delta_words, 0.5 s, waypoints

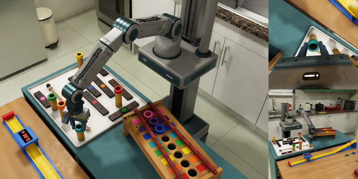R -258 1091 910, -1 100 1, -97 -1 24, 40. Base. Camera 1181, 0 68 73, 100 0 0

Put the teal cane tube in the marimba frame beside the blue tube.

R right 50 up 75 near 12 tipright 1 close 40 B500500500
